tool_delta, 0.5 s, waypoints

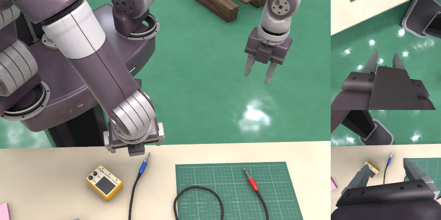R -69 608 391, -6 94 34, 98 -1 19, 94. L 248 587 594, -1 100 1, -88 -2 48, 44. Base. Camera 749, 0 78 63, 100 0 0

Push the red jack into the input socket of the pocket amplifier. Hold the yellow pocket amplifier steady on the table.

R482462515486518531500 L577465535501499572500 B500500500
